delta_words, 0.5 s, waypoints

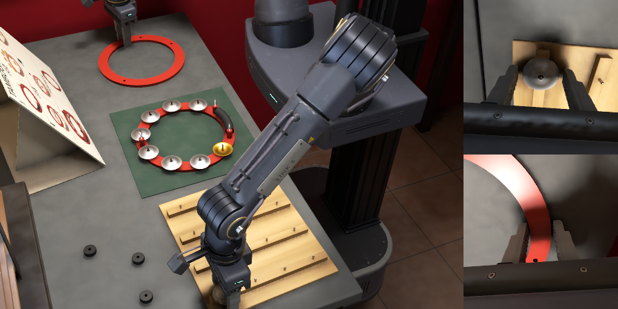R -302 952 1433, 0 100 -1, -57 0 82, 31. L -8 937 596, 0 100 0, -42 0 91, 56. Camera 1766, 0 70 71, 100 0 0

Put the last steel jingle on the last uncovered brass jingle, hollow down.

R left 1 up 4 close 31 L up 7 near 1 tipaway 0 close 17
